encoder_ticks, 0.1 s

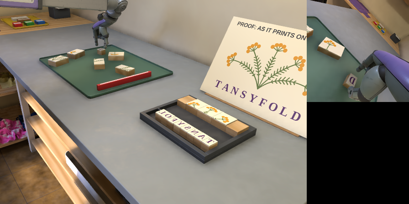R joints -18 80 279 38 -78 -91, 724 335 52, 0 0 -100, -20 98 0, 23, tips 15 19 122, 15 77 123, 7 36 87, -9 31 79, -18 32 70. Torso joints 710. Base. Camera 99 -868 443, 55 70 -46, 79 -61 2
1845,2954,279,2475,1159,1008,23,15,19,122,15,77,123,7,36,87,-9,31,79,-18,32,70,710,0,0,2048

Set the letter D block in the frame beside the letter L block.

1845,2952,279,2475,1161,1007,23,14,19,122,15,77,123,6,36,87,-9,32,77,-18,32,71,710,0,0,2048
